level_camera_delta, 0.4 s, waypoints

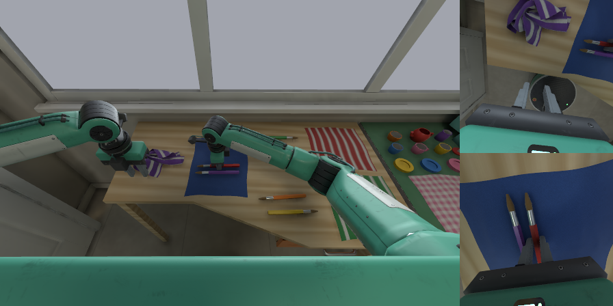R -44 638 432, 1 100 1, -2 -1 100, 15. L -282 484 300, 0 100 0, 100 0 0, 30. Base. Head 0 52. Camera 1395, 0 79 61, 100 0 0

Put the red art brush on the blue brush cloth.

R500500500499501500515 L501500500500500501500 B500500500 E499500
